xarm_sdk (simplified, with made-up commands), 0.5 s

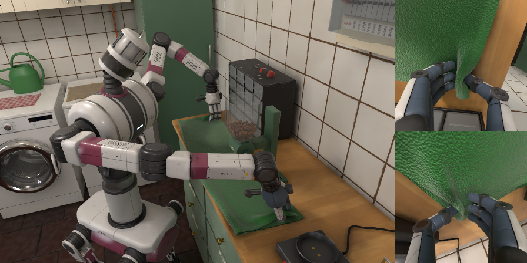R 792 -17 904, 23 28 -93, -34 92 19, 17, tips 0 -15 141, 23 21 145, 0 20 145, -23 20 145. L 264 554 901, 4 -5 -100, -69 72 -6, 17, tips 0 14 141, 23 -20 145, 0 -20 145, -23 -20 145. Camera 920 -774 1640, -43 76 -49, 88 47 -6
right.set_servo_cartesian([791.8, -16.7, 903.7, 168.2, 17.9, -163.1])
right.set_gripper_position(118)
right.move_thumb(0.0, -15.3, 141.0)
right.move_index(23.0, 21.1, 144.8)
right.move_middle(0.0, 19.8, 145.1)
right.move_ring(-23.0, 20.1, 144.9)
left.set_servo_cartesian([264.2, 553.5, 901.4, -176.3, -0.3, -136.1])
left.set_gripper_position(115)
left.move_thumb(0.0, 14.3, 140.8)
left.move_index(23.0, -20.4, 145.0)
left.move_middle(0.0, -20.5, 144.8)
left.move_ring(-23.0, -20.1, 144.6)

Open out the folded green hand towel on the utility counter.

right.set_servo_cartesian([789.8, -10.8, 906.3, 167.2, 17.7, -163.5])
right.set_gripper_position(19)
right.move_thumb(0.0, -7.7, 139.9)
right.move_index(23.0, 11.7, 143.7)
right.move_middle(0.0, 11.9, 144.0)
right.move_ring(-23.0, 12.5, 143.8)
left.set_servo_cartesian([269.1, 548.6, 902.9, -176.4, -0.3, -136.2])
left.set_gripper_position(0)
left.move_thumb(0.0, 7.0, 140.4)
left.move_index(23.0, -12.6, 144.5)
left.move_middle(0.0, -12.8, 144.3)
left.move_ring(-23.0, -12.3, 144.5)
